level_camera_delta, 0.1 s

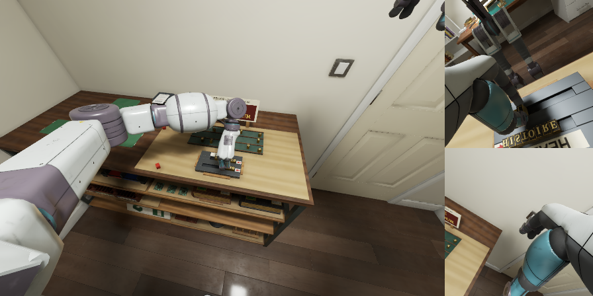R 395 44 406, 0 100 0, 20 0 98, 119, tips 21 -14 152, 30 130 154, 6 130 155. L 9 572 423, -1 100 0, 11 0 99, 2, tips 22 -43 153, 25 -75 155, 9 -56 79. Base. Head 12 47. Camera 627, 0 74 68, 100 0 0

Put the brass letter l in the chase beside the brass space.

R500500500 L502503500500500500498t502490497i501510497m500501501 B500500500
